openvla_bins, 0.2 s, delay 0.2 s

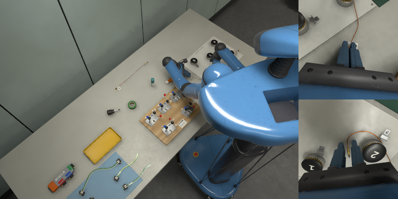R 494 -247 1922, 3 48 88, -19 87 -46, 19. L 295 -184 1888, 75 35 56, -5 88 -48, 7. Base. Camera 1608, -3 -48 -88

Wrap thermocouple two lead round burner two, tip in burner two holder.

128 127 127 130 166 198 50 128 128 128 128 128 128 0 128 128 128
